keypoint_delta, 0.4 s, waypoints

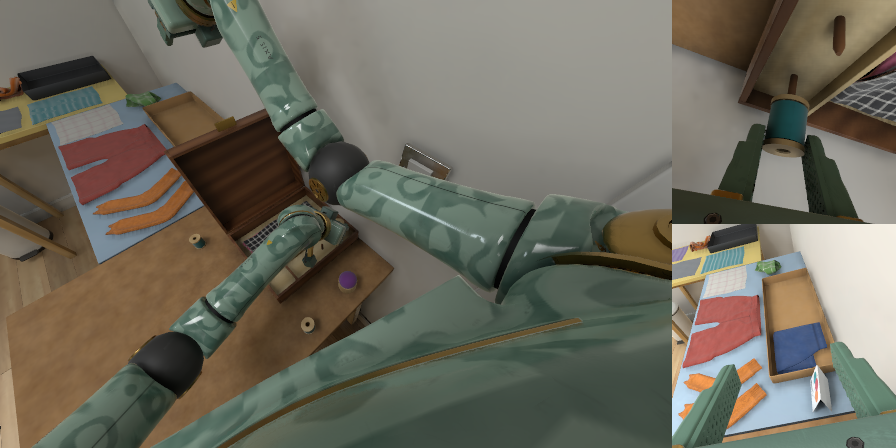R -275 141 537, -60 48 64, 73 0 68, 73. L 5 524 363, 37 74 56, -83 0 56, 31. Base. Camera 619, 0 82 57, 100 0 0

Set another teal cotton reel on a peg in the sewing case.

L500509500504499497496499502 B500500500
